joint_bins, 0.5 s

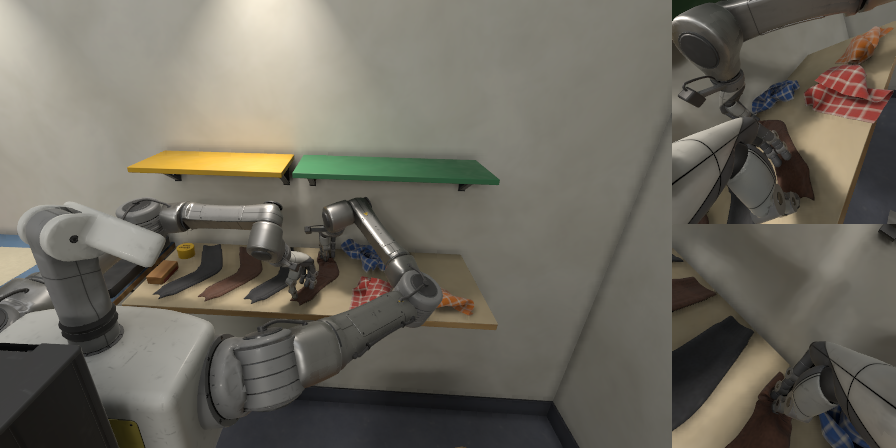R joints 59 61 -36 86 -113 72 -162, 720 -277 23, 4 1 -100, 97 23 4, 0, tips 17 41 136, 26 53 135, 8 54 136, -11 51 132. L joints 99 16 -69 91 -119 77 -111, 510 -228 31, 4 -2 -100, -86 50 -4, 46, tips 14 -19 133, 26 -82 136, 6 -82 136, -11 -81 131. Torso joints 502. Base. Camera -303 -360 622, 91 4 -42, 5 -100 2

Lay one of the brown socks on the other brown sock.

127 129 128 130 128 128 129 0 128 128 128 128 128 128 128 128 128 128 128 128 129 125 127 118 129 128 127 113 128 127 128 127 129 128 128 128 128 128 128 128 128 128 128 128
